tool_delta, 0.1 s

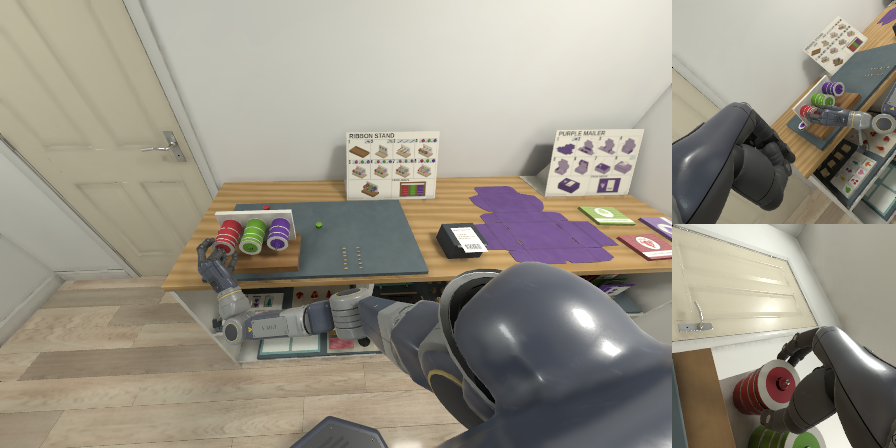R -341 509 447, -5 -2 100, -69 -72 -5, 61, tips 15 6 124, 24 82 126, 7 83 125, -10 42 56, -22 42 51. L -507 285 72, 16 91 39, -34 42 -84, 0, tips 21 -44 80, 18 -47 124, 6 -44 74, -10 -40 66, -22 -39 60. Base. Head -33 42. Camera 632, 0 67 74, 100 0 0

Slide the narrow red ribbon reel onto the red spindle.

R500500500500500500516t500491500i500512500m500512500r500500503l500498504 L500500500t500499501i499499500m500500500r500500500l500500500 B500500500
